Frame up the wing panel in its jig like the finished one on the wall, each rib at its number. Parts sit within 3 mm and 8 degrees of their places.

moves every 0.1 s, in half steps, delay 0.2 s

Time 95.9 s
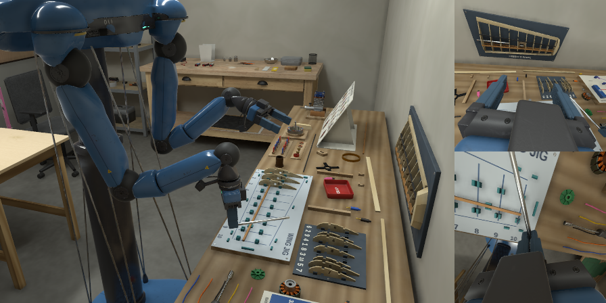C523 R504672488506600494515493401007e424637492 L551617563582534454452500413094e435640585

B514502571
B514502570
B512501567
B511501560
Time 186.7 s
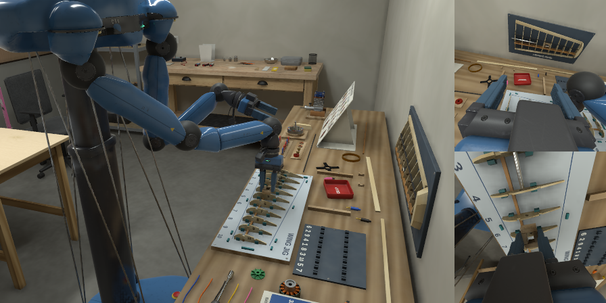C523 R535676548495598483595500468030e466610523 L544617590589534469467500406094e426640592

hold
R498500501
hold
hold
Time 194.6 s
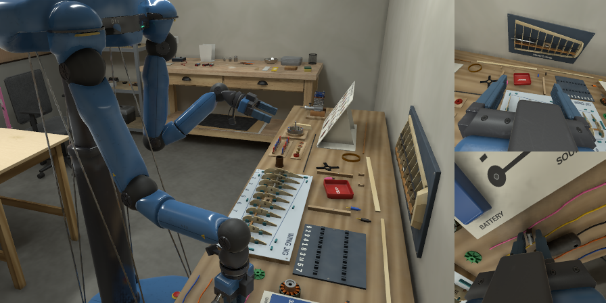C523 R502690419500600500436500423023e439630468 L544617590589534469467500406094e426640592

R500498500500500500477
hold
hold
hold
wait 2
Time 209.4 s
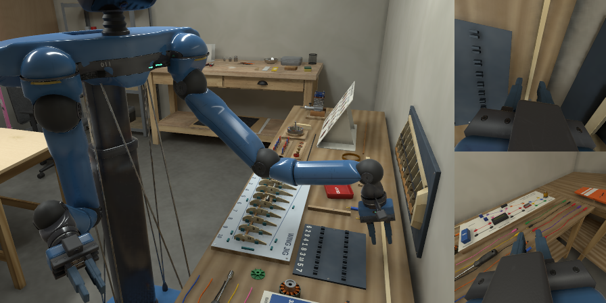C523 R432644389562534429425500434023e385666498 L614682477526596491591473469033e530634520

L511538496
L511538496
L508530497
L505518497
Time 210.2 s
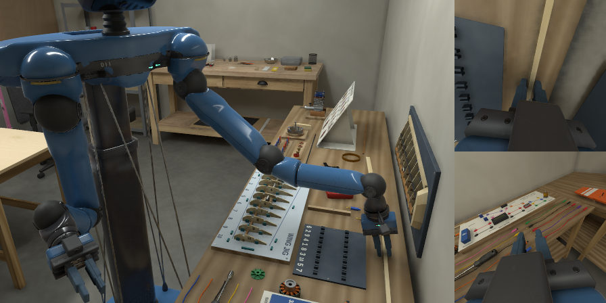C523 R432644389562534429425500434023e385666498 L617692476526596491591473469017e532631519

hold
hold
hold
L500502500
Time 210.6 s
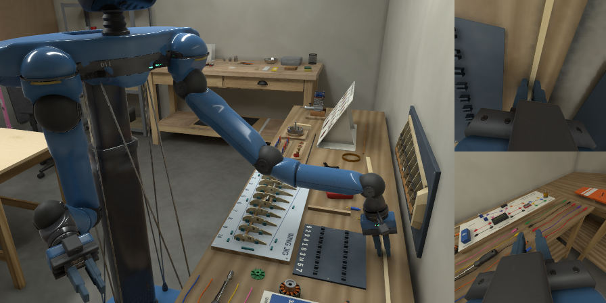C523 R432644389562534429425500434023e385666498 L617692476527596491591472469012e532632520

hold
hold
L497482500
L493460502
L486438504
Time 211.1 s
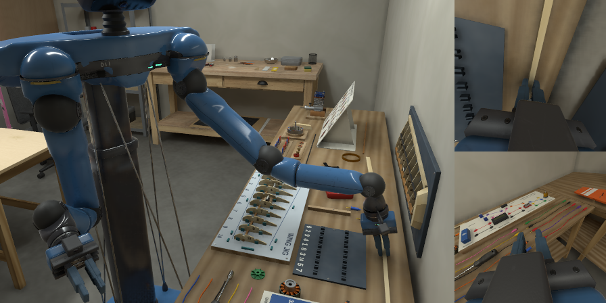C523 R432644389562534429425500434023e385666498 L617692476527596491591472469010e532632520

L473428503
L448440489497498503500
L424458471495496506500
L409474461495496506500
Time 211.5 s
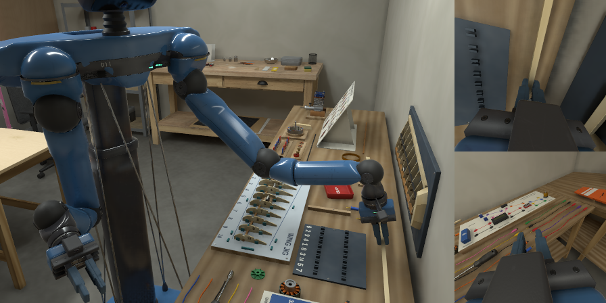C523 R432644389562534429425500434023e385666498 L614680477527596491591472469010e529635520

L404482458493496505500
L402484457492494506500
L402482457493496508500
L404484458495496506500
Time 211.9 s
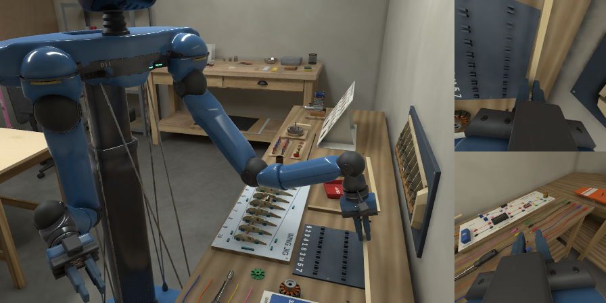C523 R432644389562534429425500434023e385666498 L596673469524596487592473473010e519643519

L409488458495496506500
L428492467496496505500
L452496476496498505500
L475500489
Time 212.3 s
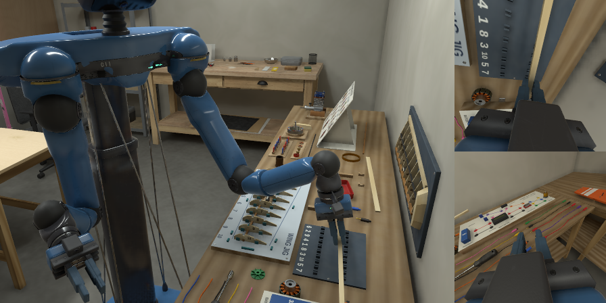C523 R432644389562534429425500434023e385666498 L575669460521596483594476478010e509649517

hold
hold
hold
hold
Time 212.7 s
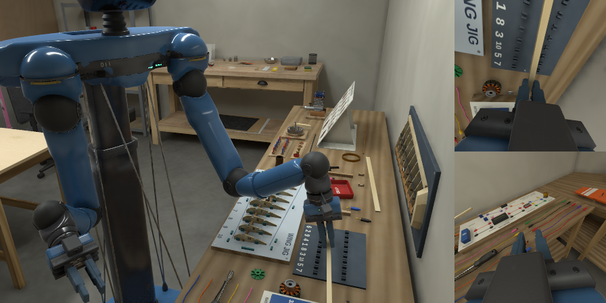C523 R432644389562534429425500434023e385666498 L568669457519596482595477479010e507650517

B499502500
B497505500
B495509500
B493512500
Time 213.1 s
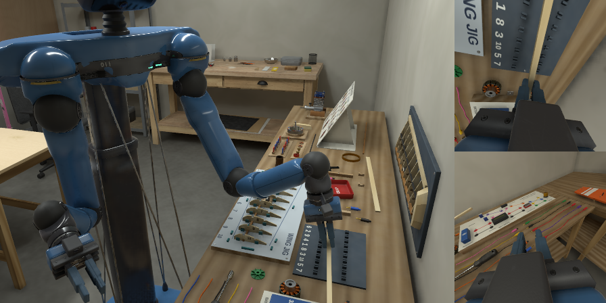C523 R432644389562534429425500434023e385666498 L568669457519596482595477479010e507650517

B491515500
B489519500
B487522500
B486525500
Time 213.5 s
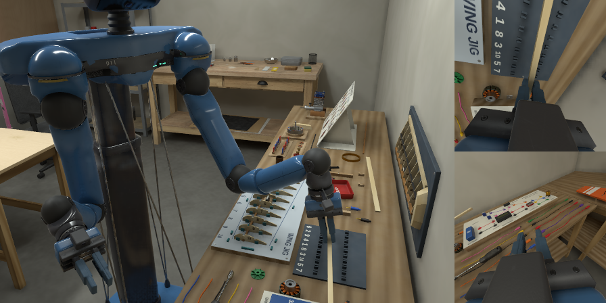C523 R434644396562534429425500434023e387666504 L571669463519596482595477479010e509650522

R500498503 B484527500
B482530499
B481533499
B480536500
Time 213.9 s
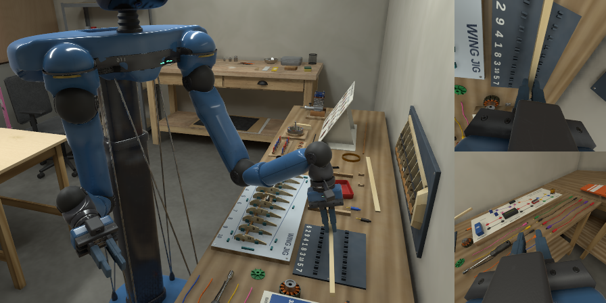C523 R439644409562534429425500434023e391666516 L575669476519596482595477479010e513650534

B478538500
B477540500
B476541499
B475543499
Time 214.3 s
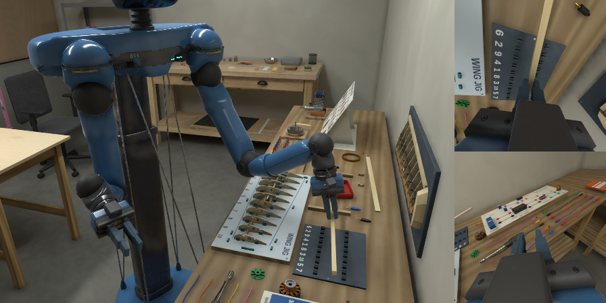C523 R444644426562534429425500434023e397666533 L581669494519596482595477479010e518650551

B474545500
B474546500
B473547500
B472548499
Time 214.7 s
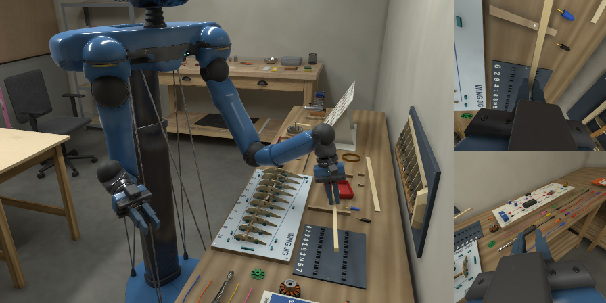C523 R451644448562534429425500434023e404666554 L588669515519596482595477479010e525650572

B472548499
B472548500
B472548500
B472548499
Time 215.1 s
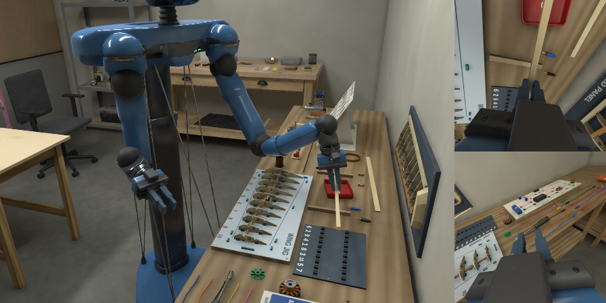C523 R459644472562534429424500434023e412666578 L596669538519596482595477478010e533650596

B473548499
B473547500
B473546500
B474545500
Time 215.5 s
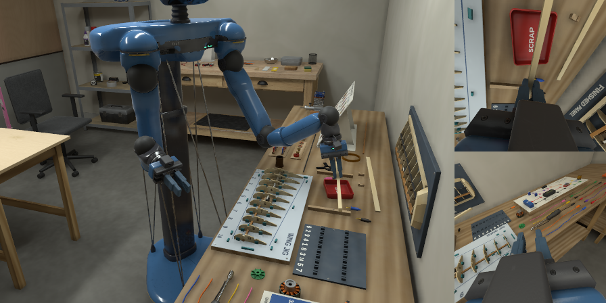C523 R467644495562534429424500435023e420666601 L604669562519596482595477478010e541650619

B475544500
B476542499
B477540499
B478538500
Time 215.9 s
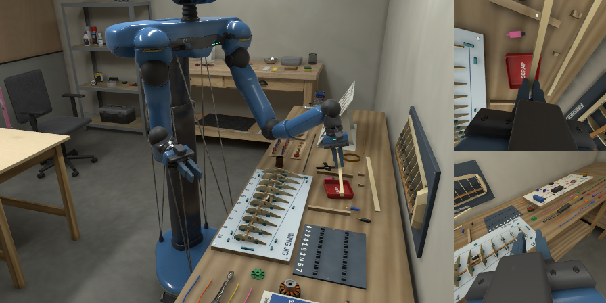C523 R475644519561534429424500435023e429666628 L612669586519596482595477478010e551650646

B480535500
B481533500
B483530500
B484528500
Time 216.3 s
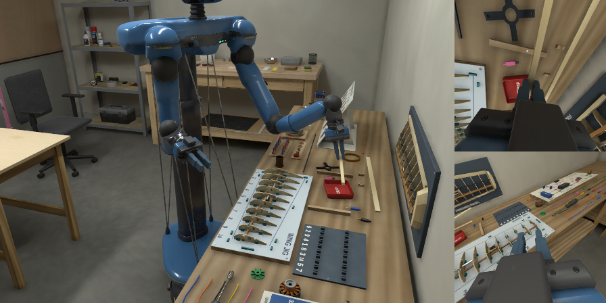C523 R481644535561534429424500435023e434666642 L617669601519596481595477478010e555650660

B486525499
B487522499
B489518500
B491515500
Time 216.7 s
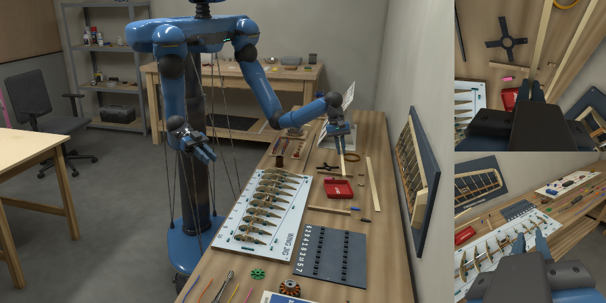C523 R485644548561534429424500435023e439666656 L622669614519596481595477478010e560650673

B493512500
B495508500
B497505500
hold
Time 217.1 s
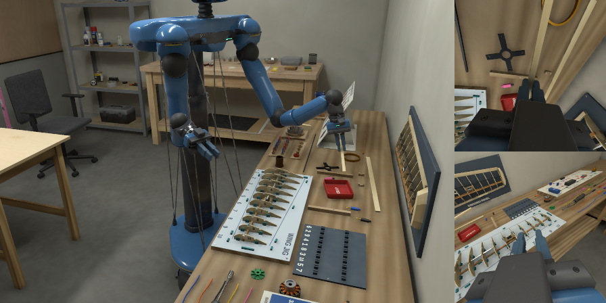C523 R487644555561534429424500435023e441666664 L624669621519596481595477478010e563650681

hold
L495500496
L479500485501502498500
L458500469503502497500
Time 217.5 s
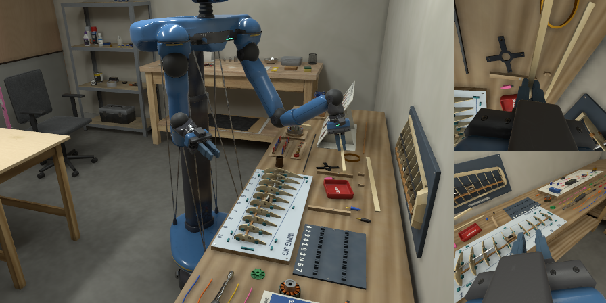C523 R487644556561534429424500435023e442666665 L624669622519596482595477478010e563650683

L438502452503502497500
L422504441503504497500
L416506438503504497500
L413506439501504498500
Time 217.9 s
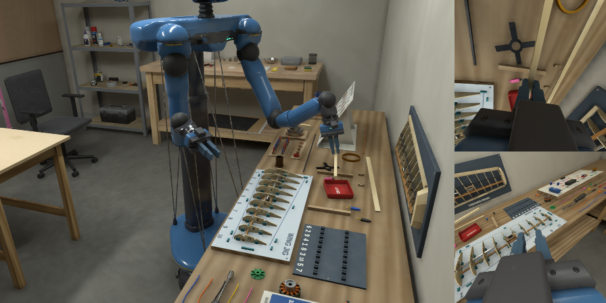C523 R487644556561534429424500435023e442666665 L614669614521596483594476476010e559650680

L412506440503504500500
L410506442
L409504443502502504500
L408504445
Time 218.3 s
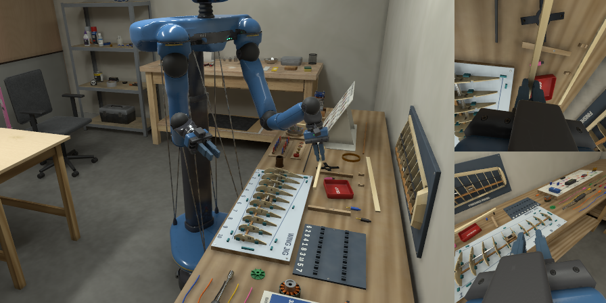C523 R487644556561534429424500435023e442666665 L591671598522596485593475473010e548650672

L405504448503502505500
L403502451503500508500
L403500454503500508500
L401500455505500510500
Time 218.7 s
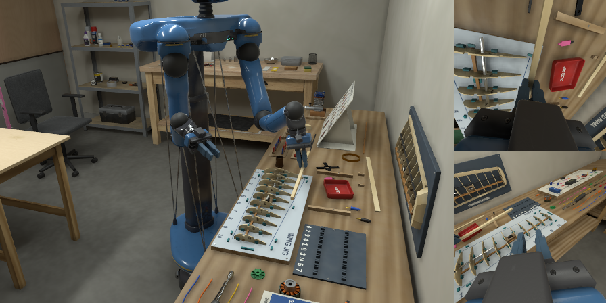C523 R487644556561534429424500435023e442666665 L573672588518597487593479471010e542647666

L400500457507500511500
L400498457505500512500
L400498460505498512500
L399500464507498511500
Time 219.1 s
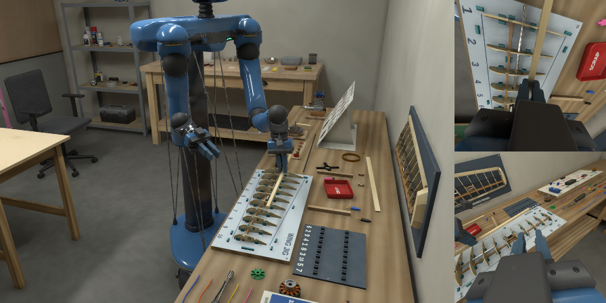C523 R487644556561534429424500435023e442666665 L548672576510599492595488471010e533640656

L401504465509500511500
L407512468509500511500
L436528477506500508500
L467542490503500505500
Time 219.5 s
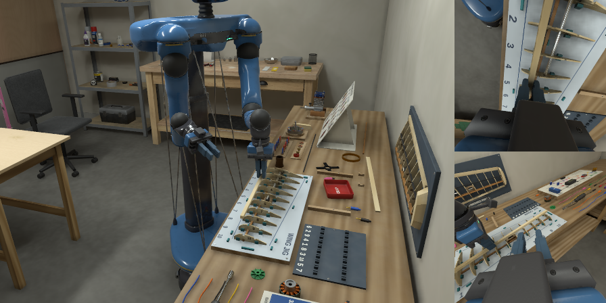C523 R487644556561534429424500435023e442666665 L529673569503600498596497471010e527633649

L490544497
L500536500
L502520501
hold
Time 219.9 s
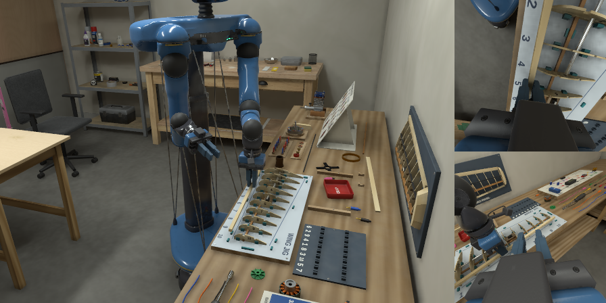C523 R487644556561534429424500435023e442666665 L522682566500600501596500471010e524628646

hold
hold
hold
hold
L502498501
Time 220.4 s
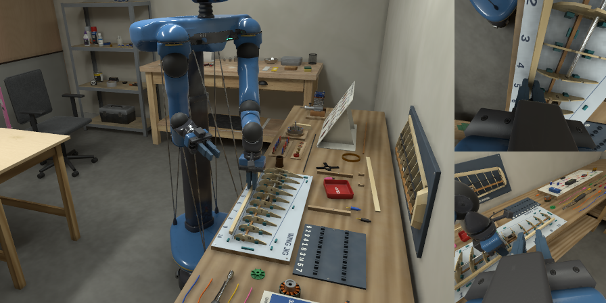C523 R487644556561534429424500435023e442666665 L522683566500600500596500471010e524629646

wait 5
L498506499
L498512499
L498512499
L500512497
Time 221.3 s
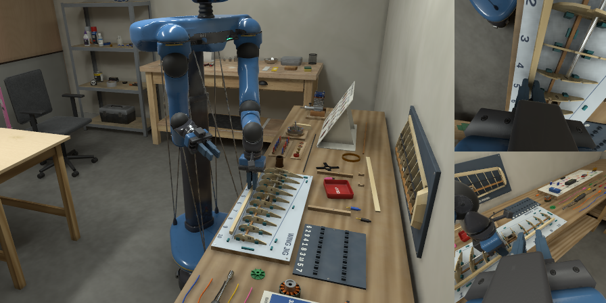C523 R487644556561534429424500435023e442666665 L522684567500600500596500471010e524629646

L501508498
L504502498
hold
L503500500
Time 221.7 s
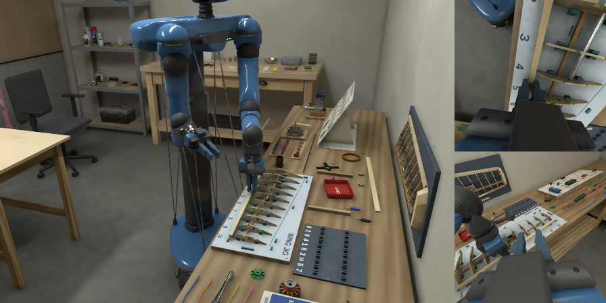C523 R487644556561534429424500435023e442666665 L522686566500600500596500471010e524628646

L503502500500498500500
L501504498
L500504500
L499504502
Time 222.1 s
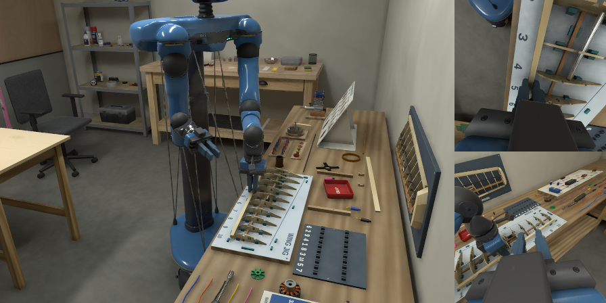C523 R487644556561534429424500435023e442666665 L523687566500600500596500472010e524628646

L499506502
L499506502
hold
hold
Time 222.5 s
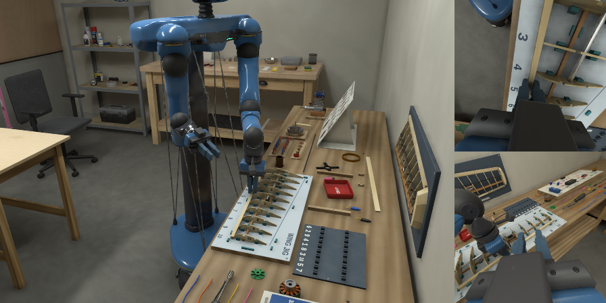C523 R487644556561534429424500435023e442666665 L523688566500600500596500472010e524628646

L499502502500500500510
L499502502500500500507
hold
hold
hold
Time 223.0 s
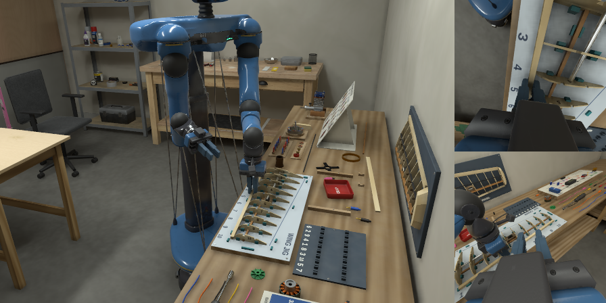C523 R487644556561534429424500435023e442666665 L522688566500600500596500472018e524628646

hold
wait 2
L500476500
L503454500500500500523
L516448506498500499500
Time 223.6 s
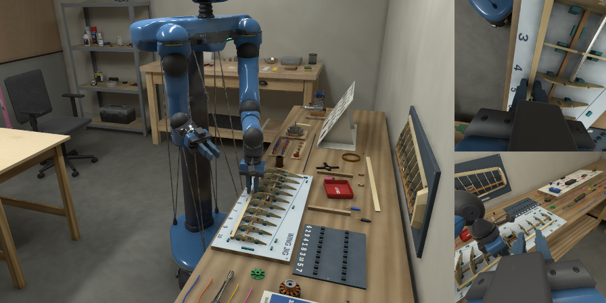C523 R487644556561534429424500435023e442666665 L522688566500600500596500472017e524629646

L534454513497500497500
L563470525497500497500
L588484533495500496500
L601494539495500496500
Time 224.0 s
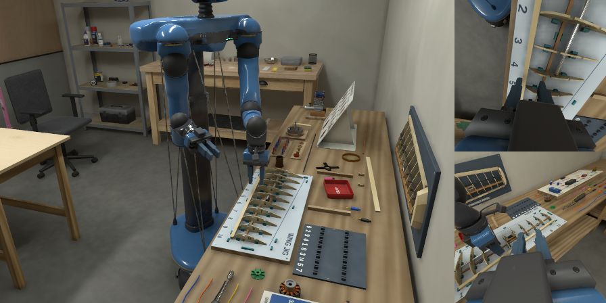C523 R487644556561534429424500435023e442666665 L528677568501600498596498472040e526630647

L601498542495500496500
L598500542495498496500
L597502541495498496500
L598502542495500496500
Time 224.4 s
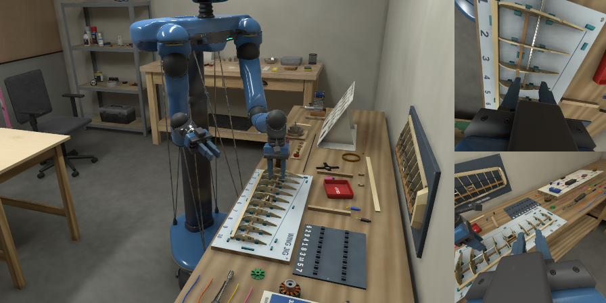C523 R488644556561534429424500435023e442666665 L550676577504600494596495472040e534639655

L599502545498500496500
L599502545498500496500
L597500546498500496500
L596498545
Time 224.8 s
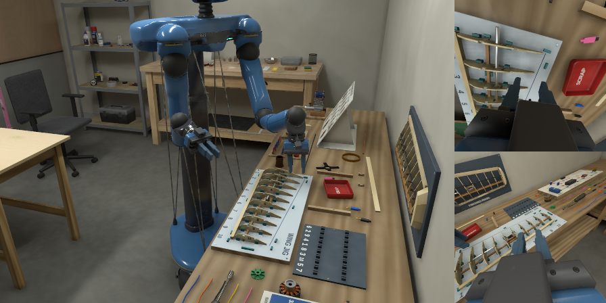C523 R487644556561534429424500435023e442666665 L572676587506599491596492473040e543644662

L594498547500498497500
L595498549
L595498549500500497500
L595496549501500496500
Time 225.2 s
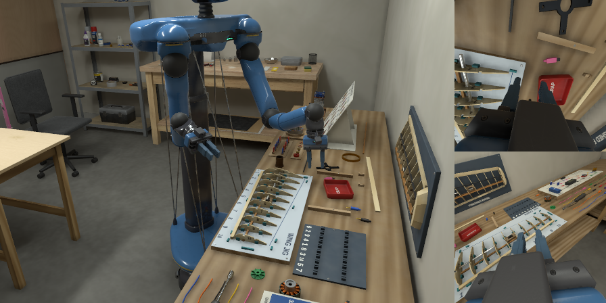C523 R487644556561534429424500435023e442666665 L593676597508599491596490474040e552646668

L595496552
L595496552
L592494552501498498500
L592492552503498497500
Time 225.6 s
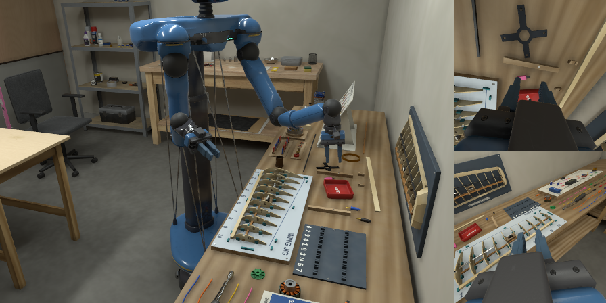C523 R487644556561534429424500435023e442666665 L614676609510599491596488474040e561645673

L594494554504500498500
L592496555504500498500
L591498557504498498500
L592500555504498498500
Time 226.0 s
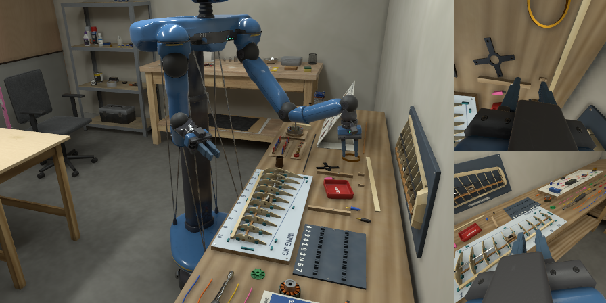C523 R487644556561534429424500435023e442666665 L635674621511599493596488474040e572641676

L588506551504500498500
L570518541
L550528527501500498500
L526530512
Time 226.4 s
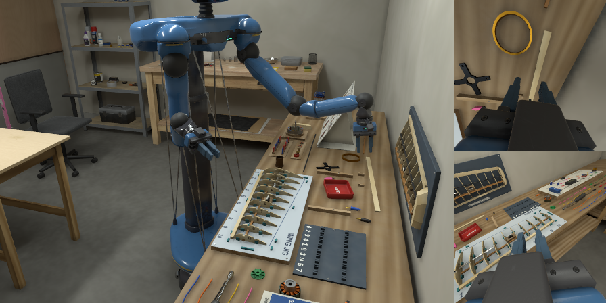C523 R487644556561534429424500435023e442666665 L655676633511599496596488474040e583634679

L510526503
L500514500
L498504499
hold
